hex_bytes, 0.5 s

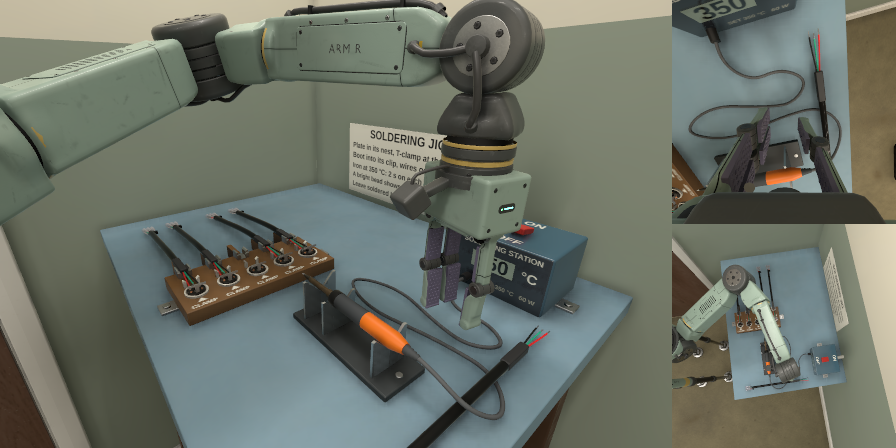R 130 223 319, 0 100 0, 41 0 -91, 36. Base. Camera 283, 0 38 92, 100 0 0

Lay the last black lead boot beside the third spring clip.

924A8A8A08077F255AB33800800800
